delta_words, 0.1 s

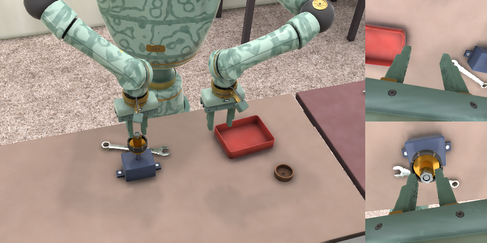R -97 1020 1004, 0 100 0, -93 0 -36, 27. L 136 988 1012, 0 100 -1, -96 0 -29, 46. Base. Camera 1192, 2 70 72, 100 -3 0

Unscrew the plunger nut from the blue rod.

R left 1 down 1 cw 1 L right 0 B500500500
